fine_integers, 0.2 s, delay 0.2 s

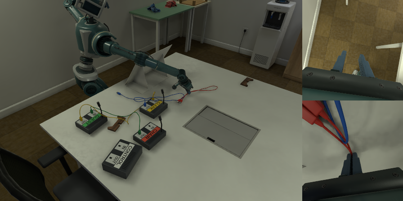R 543 -602 27, 45 5 -89, -8 100 1, 3. L 328 533 433, 39 14 -91, 34 -94 0, 35. Base. Camera -370 -1697 983, 38 71 -60, 88 -47 0
54293,-60229,2693,-1018,26675,453,309,32768,53280,43262,-29613,-5126,-6430,3485,0,0,0

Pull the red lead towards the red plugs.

55194,-60223,8723,-899,27339,460,8,32760,53288,43257,-29615,-5127,-6430,3485,3,3,1
